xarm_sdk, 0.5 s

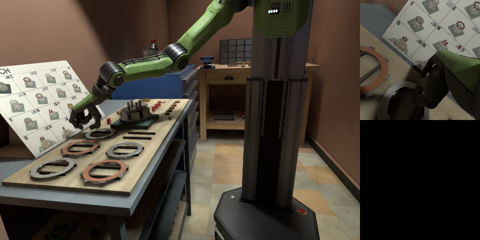R 531 -593 853, 1 -6 -100, 37 -93 5, 11, tips 18 28 107, 18 66 108, 6 44 74, -10 40 66. Base. Camera 1081 26 1121, -86 -40 -31, -40 91 -5
arm.set_servo_cartesian([530.5, -593.2, 853.1, 176.9, 0.7, 21.5])
arm.set_gripper_position(101)
arm.move_thumb(17.7, 28.3, 106.7)
arm.move_index(17.6, 65.9, 108.2)
arm.move_middle(6.5, 43.6, 74.0)
arm.move_ring(-10.0, 40.3, 65.8)
base.move(0.0, 0.0, 0.0)

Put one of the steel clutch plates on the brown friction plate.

arm.set_servo_cartesian([530.2, -591.3, 838.2, 176.9, 0.0, 22.3])
arm.set_gripper_position(99)
arm.move_thumb(17.7, 28.1, 106.7)
arm.move_index(17.6, 66.0, 108.1)
arm.move_middle(6.5, 43.2, 73.6)
arm.move_ring(-10.0, 40.6, 66.2)
base.move(-0.1, 0.0, 0.0)
